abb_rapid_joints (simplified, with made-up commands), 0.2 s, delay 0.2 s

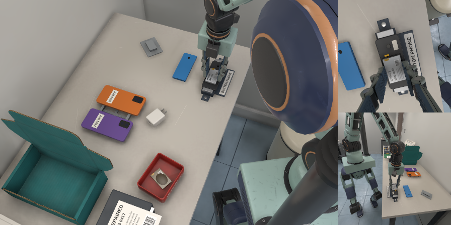R joints -21 26 0 115 0 38 50, 438 161 48, 1 1 -100, -49 -87 -1, 33. Torso joints 293. Base. Camera -219 337 917, 52 -2 -85, -12 -99 -5
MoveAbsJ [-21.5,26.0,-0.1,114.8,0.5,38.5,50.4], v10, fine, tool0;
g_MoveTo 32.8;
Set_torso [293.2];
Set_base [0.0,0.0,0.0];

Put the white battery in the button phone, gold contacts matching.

MoveAbsJ [-21.8,26.2,-0.4,114.6,0.1,39.0,50.7], v10, fine, tool0;
g_MoveTo 25.3;
